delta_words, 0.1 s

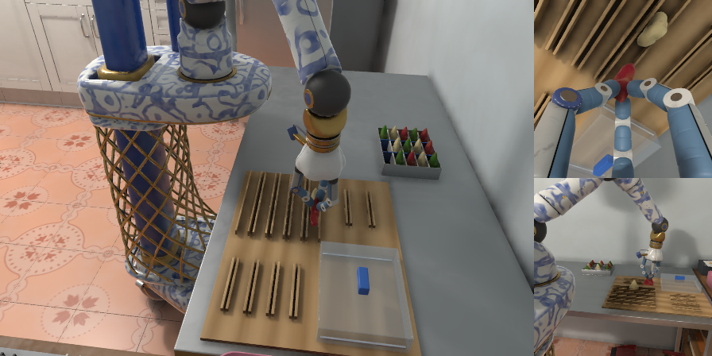R 110 535 649, 3 99 13, 100 -4 4, 10, tips 0 -12 147, 11 7 146, -11 6 146. Base. Camera 629, 1 60 80, 100 -2 0

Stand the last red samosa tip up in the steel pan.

R right 3 up 30 away 5 tipaway 0 close 10t500503499i498497498m504498498 B500500500
